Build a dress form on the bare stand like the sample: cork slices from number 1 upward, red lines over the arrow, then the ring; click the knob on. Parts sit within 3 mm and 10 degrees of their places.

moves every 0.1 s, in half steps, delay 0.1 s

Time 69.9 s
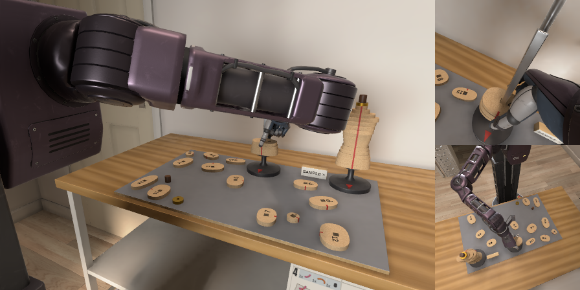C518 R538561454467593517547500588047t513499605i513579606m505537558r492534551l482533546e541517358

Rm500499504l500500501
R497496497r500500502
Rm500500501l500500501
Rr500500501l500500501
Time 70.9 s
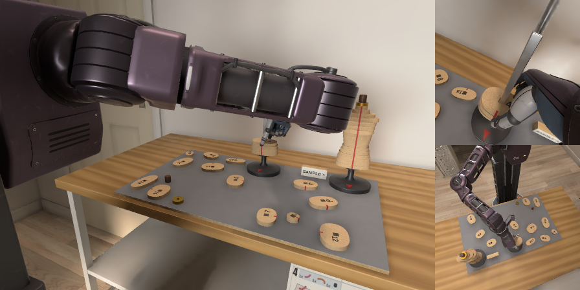C518 R540560452467593517546500589045t513500605i513579606m505537562r492534555l482533549e542516356

R536458449499472498500
R526464441499458496500
R511474441500446497500t500504500i500496500
R489492447500438497500e503496482
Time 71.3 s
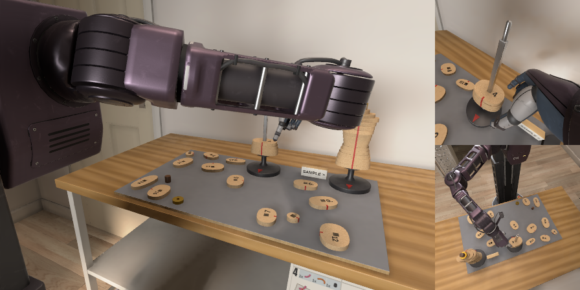C518 R545554443466593510528500596045t513500605i513579606m505537562r492534555l482533549e543513351

R474506451499432498500e500500494
R460520455500428497500t500504500i500497500
R449532462500426497500t500499500i500501500
R439540468500422497500t500504500i500495500
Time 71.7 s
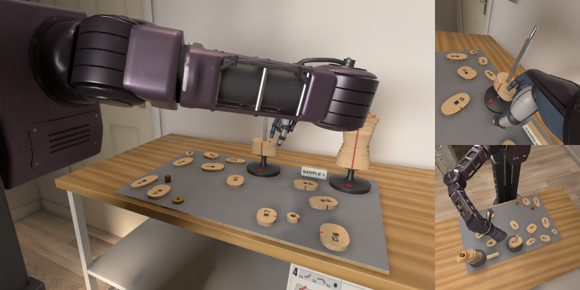C518 R540555434466594495484499599038t513505605i513574606m505537562r492534555l482533549e543513349

R435540476499422496500t500499500i500501500
R433542483500422497500i500501500e487516550
R435540492500426500500e485504560
R443538498497430503500e481494574
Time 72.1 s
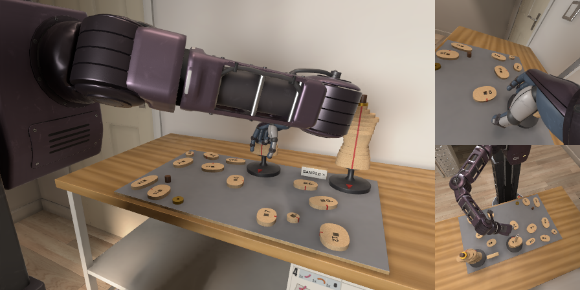C518 R528564429476595479433499574038t513504605i512575606m505537562r492534555l482533549e541518358

R451536507494436502500e476476586
R462532511494446502500e473464586
R472528510494460502500e472460578
R480524507496474501500e475472555
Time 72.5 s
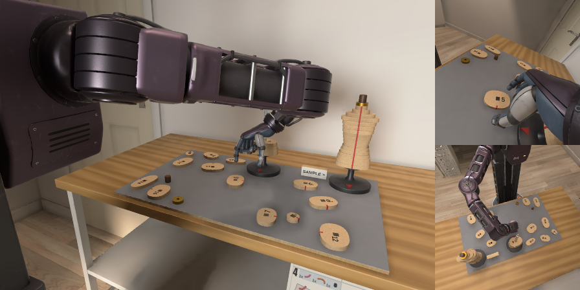C518 R521570430483593469412500548039t513504605i512575606m505537562r492534555l482533549e537514371

R487520503497486500500e483488535
R490512501e492496515
R494506500500498500500
hold
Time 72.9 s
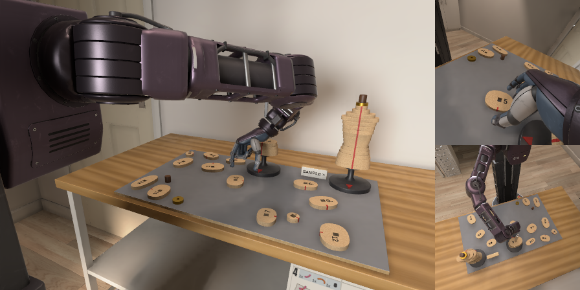C518 R519574431485593466408500539039t513504605i512575606m505537562r492534555l482533549e534510379

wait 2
R495500497
R489506496502502499500
R475528498
R463550502500500500500t500504500i500497500
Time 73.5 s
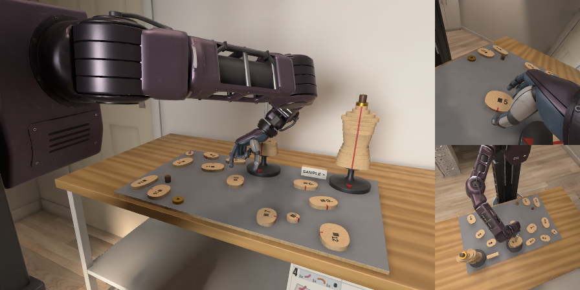C518 R518574430485593466408500539039t513504605i512575606m505537562r492534555l482533549e534511379

R468554506
R483542504500498500500t500504500i500497500
R494522502t500503500i500497500
Rt500503500i500496500
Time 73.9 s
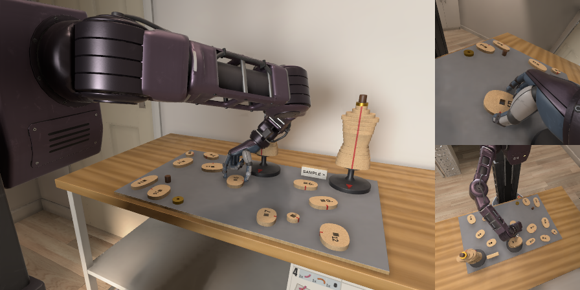C518 R513583431485593465408500539034t513508605i513572606m505537562r492534555l482533549e532516381

R499500498500500500500t500503500
R499498498t500501500i500500499
Rt500506500i500495500r500500499
Rt501511499i501489499m500500497r500500497l500500498
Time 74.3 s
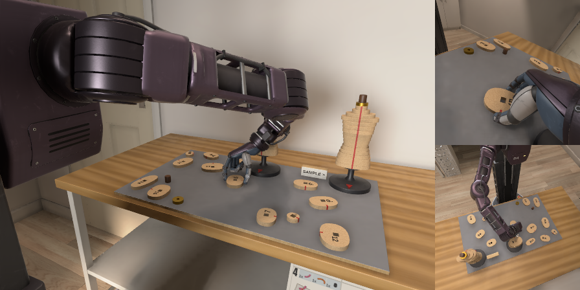C518 R513584431485593466408500539032t513509605i512570605m505537562r492534555l482533549e531517381

Rt501513498i501487499l501500498
R499490498500502500500
R497472497502504499500t500515498i501485498m500500497r500500498l501500498
R501444492503518497500r500500498e533460462
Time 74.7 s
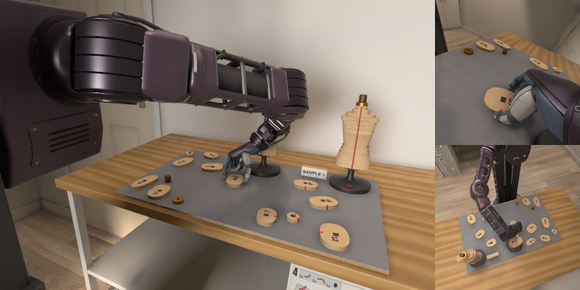C518 R513583431485593466408500540029t513511604i512569605m505537559r492534552l483533547e532516380

R506416485505538496500m500500497r500500498l500500498e549436425
R511396483506556498500e553426401
R514384488506566498500t501514498m500500498r500500498l500500498
R518380503503568497500
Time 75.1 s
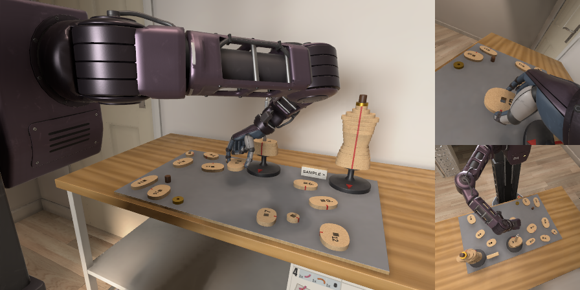C518 R515568429479594473422500562029t512511604i512569605m505537556r492534550l482533545e539506369

R521382516500568500500m500500498r500501498l500501498
R525382526498568504500
R527382529498568504500e502444459
R529386531498568504500m500501499r500501499l500501499
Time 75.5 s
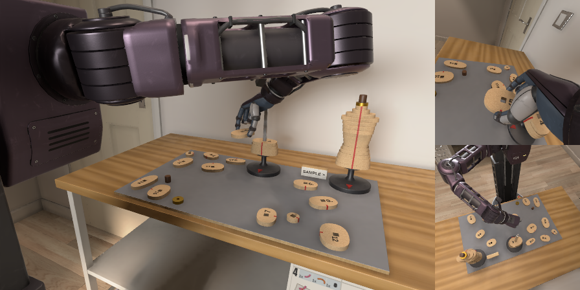C518 R519545433470594485457500590029t512511604i512569605m505537554r492535548l482534543e543495355

R529392531500566503500
R531402534500568503500
R537412537500568503500
R540428542500570503500e487450503
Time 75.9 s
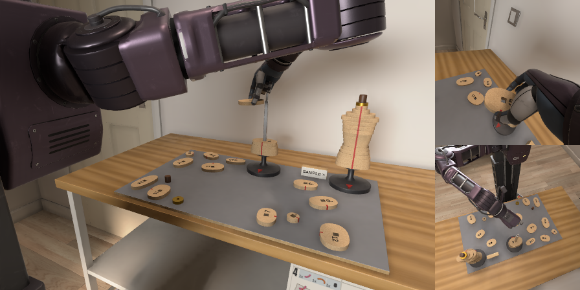C518 R525525439464593500500500600030t512511604i512569605m505538553r492535547l482535543e543485350

R544446546501570502500
R543470548500566500500e487468524
R539496543500558500500
R530512535500544500500
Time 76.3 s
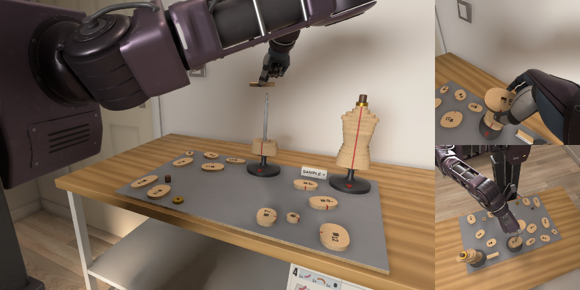C518 R534516448467593515543500590030t512511604i512569605m505538553r492535547l482535543e540477352

R519518523501530502500
R507514512500516500500e501508510
hold
R497500500502502499500
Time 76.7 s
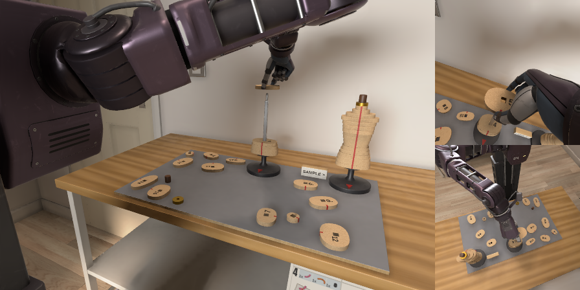C518 R538519453470593522559500581030t512511604i512569605m505538553r492535547l482535543e539476357

hold
hold
R497508500500498500500
R500516500500494500500
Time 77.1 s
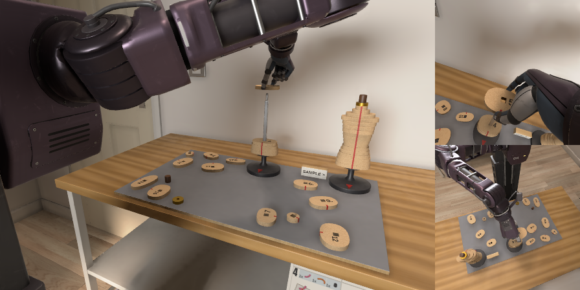C518 R538519453470593522559500581030t512511604i512569605m505538553r492535547l482535543e539477356

R500524500
R497526500
R496530498
R496530498
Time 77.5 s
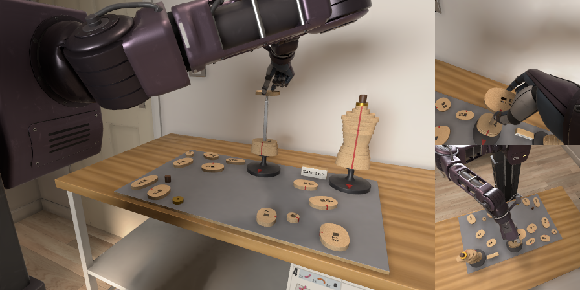C518 R538524453469593521557500582030t512511604i512569605m505538553r492535547l482535543e540479357

R497530500
R497530500
R497538500e506524500
R497552500
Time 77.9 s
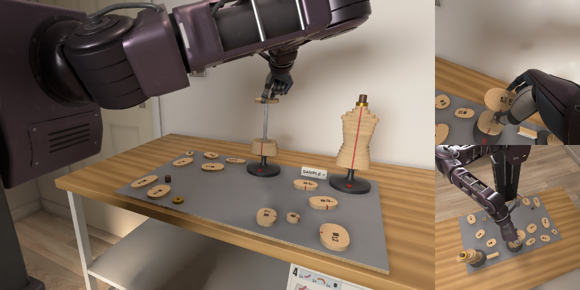C518 R538529453469593521557500582030t513511604i512568605m505538553r492535547l482535543e540481357

R497572500
R497584500
R497588500
R497584500
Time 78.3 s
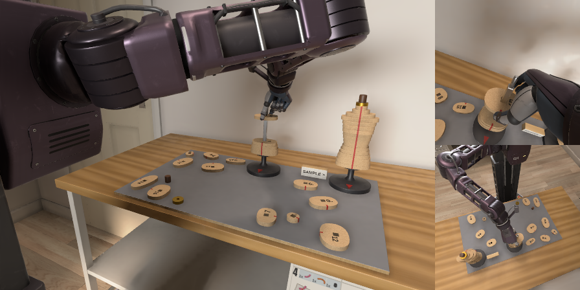C518 R538543453469593521557500582030t513510604i512568605m505538553r492535547l482535543e541487358

R497572500
R497558500t500511499i502490499r500501499
R497538500t500504500i501496500r500501500
R499524498t500499500i500501500r500499500
